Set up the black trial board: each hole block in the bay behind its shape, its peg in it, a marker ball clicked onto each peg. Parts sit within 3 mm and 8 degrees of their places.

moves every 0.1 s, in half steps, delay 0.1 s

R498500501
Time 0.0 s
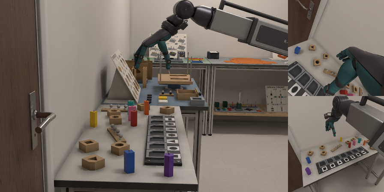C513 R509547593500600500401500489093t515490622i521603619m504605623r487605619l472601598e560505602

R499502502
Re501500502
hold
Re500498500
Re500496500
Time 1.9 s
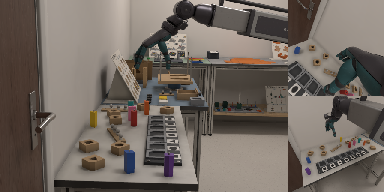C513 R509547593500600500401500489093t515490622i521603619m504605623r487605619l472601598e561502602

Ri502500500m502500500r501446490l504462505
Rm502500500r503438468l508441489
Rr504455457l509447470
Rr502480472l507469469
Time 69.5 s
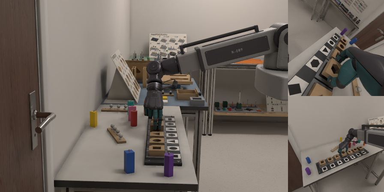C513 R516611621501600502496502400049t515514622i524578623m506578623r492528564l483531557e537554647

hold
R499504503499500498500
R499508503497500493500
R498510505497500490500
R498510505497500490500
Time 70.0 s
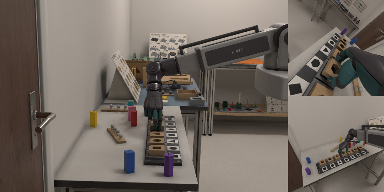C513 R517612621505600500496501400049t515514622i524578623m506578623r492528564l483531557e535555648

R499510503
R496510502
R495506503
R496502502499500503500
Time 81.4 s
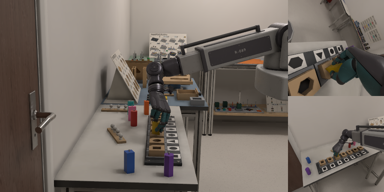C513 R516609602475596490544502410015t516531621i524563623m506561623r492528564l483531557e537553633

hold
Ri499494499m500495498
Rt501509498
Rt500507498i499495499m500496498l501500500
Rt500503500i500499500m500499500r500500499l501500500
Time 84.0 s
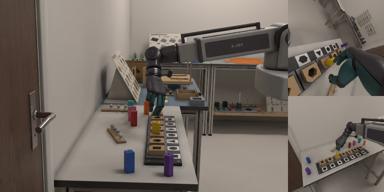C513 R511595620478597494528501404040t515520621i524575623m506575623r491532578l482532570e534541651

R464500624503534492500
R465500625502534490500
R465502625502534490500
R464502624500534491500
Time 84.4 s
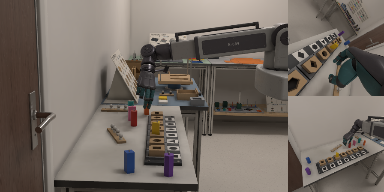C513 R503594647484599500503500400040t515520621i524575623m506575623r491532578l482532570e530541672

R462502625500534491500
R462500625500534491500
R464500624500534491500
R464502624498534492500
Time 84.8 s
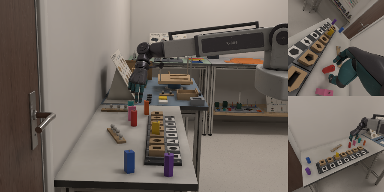C513 R496595674492600502478500402040t515520621i524575623m506575623r491532578l482532570e524542695

R464502624498534492500
R466500618498532492500
R472500595497526495500
R479502568498518496500
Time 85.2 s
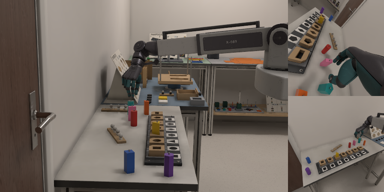C513 R488595702499600500454499411040t515520621i524575623m506575623r491532578l482532570e520542716

R489508536501510497500
R496512511
R498516501
R497518499
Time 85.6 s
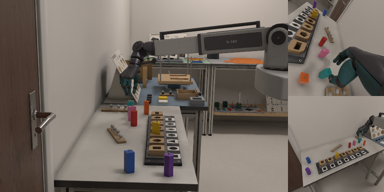C513 R487596707500600500450500414040t515520621i524575623m506575623r491532578l482532570e519544720

R499512498
hold
hold
hold
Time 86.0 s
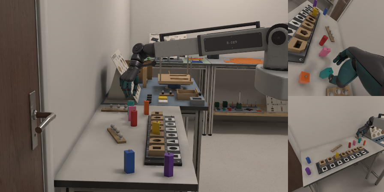C513 R487598706500600500450500414040t515520621i524575623m506575623r491532578l482532570e519545720

R498518501
R499538503500498500500
R499550503
R498552501500498500500t500502500i500498500m500499500
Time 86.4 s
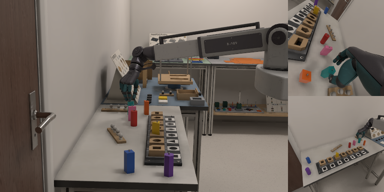C513 R487607707500600500451500413040t515520621i524575623m506575623r491532578l482532570e518551720

R499542498t500505500i500494500m500495500
R499528498
R500516500i500494500m500495500
R500508500t500503500i500494500m500495500
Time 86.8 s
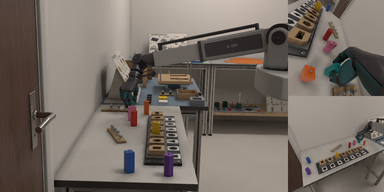C513 R487613707500600500451500413029t515525621i524568623m506570623r491532578l482532570e518557720

Ri500494500m500495500
Rt500503500i500493499m500495500
R498500501t500503500i500494499m500495500
Rt500499500i500499500m500495500
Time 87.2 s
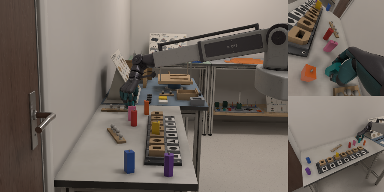C513 R487613707500600500451500413023t515525622i524562623m506565623r491532578l482532570e518558720

Rt501506499i499498500m500498499r500499499l501500500
Rt501514496i499495499m500496498r500499496l501499497
Rt501515496i499494499l502499496
Rm499495498r500499496
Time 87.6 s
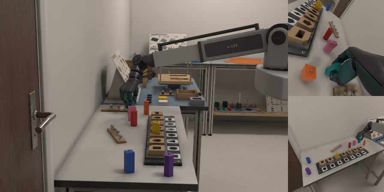C513 R487613707500600500451500413021t515527622i524562623m507565623r491531576l482531568e518558720

Ri499493498m499493497r500499496l502500496
Rr500499496l501499496
R499498498r500499496l501499496
R502482495m500494498r500499496l501499496
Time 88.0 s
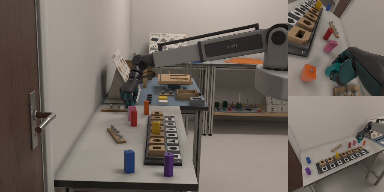C513 R487613707500600500451500413021t515527622i524562623m506564622r492530572l483530563e518558720

R506460488t502514496r500499496l501500497
R521428465500496500500r500499496l501500497
R540402439500494500500r500499496
R557406415499492498500i498493499m500493498r500500496l500501498
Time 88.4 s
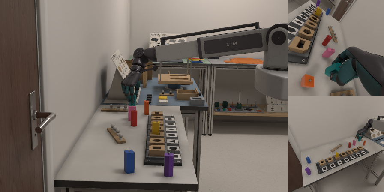C513 R492598699499600500453500412021t515527622i524562623m506564623r492528568l484530558e523545713

R566428402499490498500t502516495i498492498m500492497r500500496
R567460395500490500500t502518495i498490498m500491497
R567488395497490499500t502519494r500500497
R567510399497490499500
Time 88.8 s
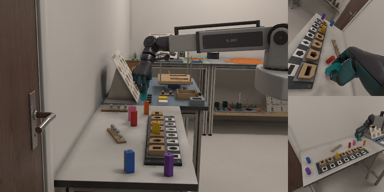C513 R508588674499600500460500408020t515527622i524562623m506564623r492528565l483531556e537536693

R562524406499490498500
R546538429499492498500
R529548455
R512540479
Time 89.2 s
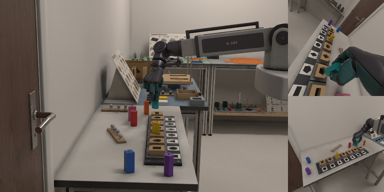C513 R517595661500600500464500407020t515527622i524562623m506564623r492528565l483531556e546541680

R504526494
R500516500
R498508501
hold
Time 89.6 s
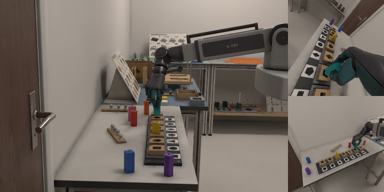C513 R518599660500600500464500407020t515527622i524562623m506564623r492528565l483531556e547545679

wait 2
R498504501
R498508501
R500510500
R500510500
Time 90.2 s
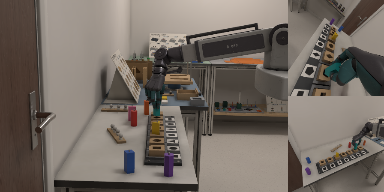C513 R518601660500600500464500407020t515527622i524562623m506564623r492528565l483531556e547546679

R498510501
R498510501
R499510503
R498510501
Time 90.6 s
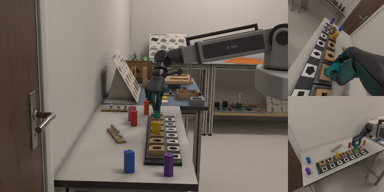C513 R518603660500600500464500407020t515527622i524562623m506564623r492528565l483531556e547548679

R498510501
R500510500
R500510500
R498510501
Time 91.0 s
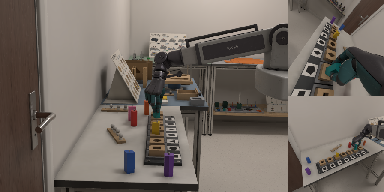C513 R518605660500600500464500407020t515527622i524562623m506564623r492528565l483531556e547550679

R498510501
R498508501
R498508501
R498510501
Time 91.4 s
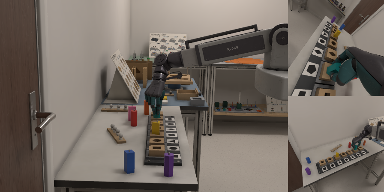C513 R518607660500600500464500407020t515527622i524562623m506564623r492528565l483531556e546551680

R500510500
R500508500
R498506501
hold
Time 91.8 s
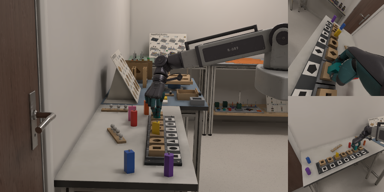C513 R518608660500600500464500407022t515526622i524562623m506564623r492528565l483531556e546552679

hold
R498504501t502514495i499493498m500493497
R498502501t500505499i500498500m500498499r500500499
Rt500499500i500501500m500501500r500500501l500500501
Rr499500500l500500499
Ri500501500m500501500r500500499l501500500
R500498500t500499500i500501500m500501500r500500499l501500500
R500480500t500497500i500503500m500503500
R498460501t500493500i499509500m500508500r500500503l500499504
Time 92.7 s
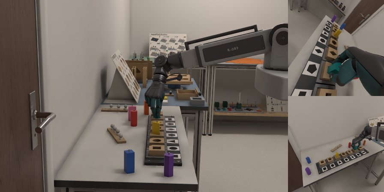C513 R518608660500600500464500407025t515525622i524564623m506566623r492528565l483531556e547551679

R496436502t500495500i499510500l499500509
R496424502t500501500i500503500m500501500r499502508l499500507
R479444501t501500500i500502500m500501500r499502507l499502509
R454474502t500497500i500504500m500504500r500501505
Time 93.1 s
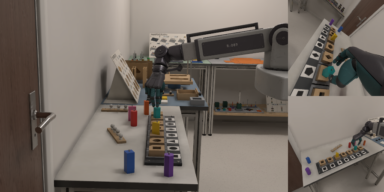C513 R517594660500600500464500407035t515521622i524572623m506572623r492529571l482531563e545540679

R419494503500502500500t500497500r500501503l500501506
R393500504500504500500r500501503
R401502505
R424506503
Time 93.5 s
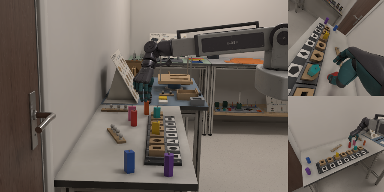C513 R499592661501600500463500407043t515519622i524576623m506576623r492531577l482532570e527539681

R459518502499502503500
R486530502l501501501
R498528501
R500522500500500500500
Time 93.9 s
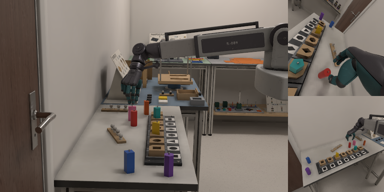C513 R491597661500600500462500407043t515518622i524576623m506576623r492531578l482532570e522544681

R500512500
hold
hold
R498518501
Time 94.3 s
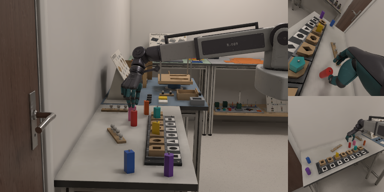C513 R492599661500600500462500407043t515518622i524576623m506576623r492531578l482532571e522545681

R498538501
R498550501
R500552500t500502500i500496500m500498500
R500542500t500505500i500493500m500494500
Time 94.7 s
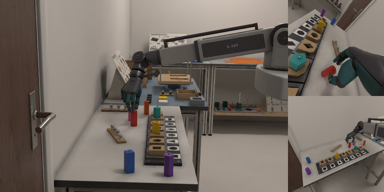C513 R491607661500600500462500407043t515518622i524576623m506576623r492531578l482532571e521553681

R500528500i500493500
R498516501t500504500i500492500m500494500
R498508501t500504500i500493500m500494500
Rt500504500i500492499m500494500
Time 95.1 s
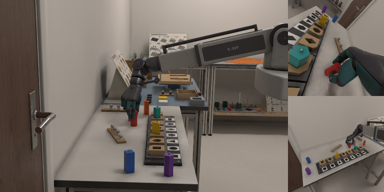C513 R491613661500600500462500407030t515523622i524567623m506569623r492531578l482532571e521557681

R500500500t500504500i500493499m500494500
Rt500499500i500498500m500494500
Rt500502500m500499500
Rt501510497i499496499m500497498r500500498l500500499
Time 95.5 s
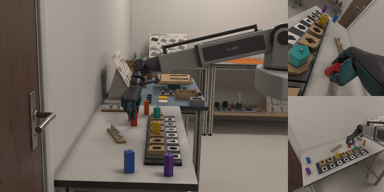C513 R491613661500600500462500407026t515523623i524563623m507563624r492531578l482532571e521557681

Rt502517495i499493498m499495497r500499496l501499496
Rl502499496
Rt501514496m500493497r500499496l502500496
Rt501513497i498492499r500499496l502500496
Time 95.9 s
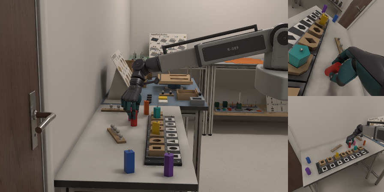C513 R491613661500600500462500407023t515526622i524563623m506564623r492530575l483531566e521557681

Rr500499496l501499496
R500498500r500499496l501499496
R501482497m499494498r500499496l501499496
R502462490
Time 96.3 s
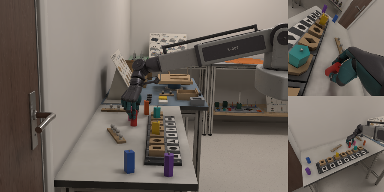C513 R492612661500600500462500407023t515525622i523563623m507563622r492529571l484530562e522556681

R509430467t502515496r500499496l500500497
R514402442
R523398418r500500496
R527410403t502517495i499492498m500493498r500500496l500501499
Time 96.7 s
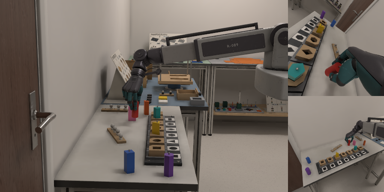C513 R494595652500600500462500407023t515525622i523563623m506563623r492528567l483530558e526540671

R529440398t502519494i499491498m500493497
R528472400t502520494i499490498m500492497
R528490400r500501498
R529498398
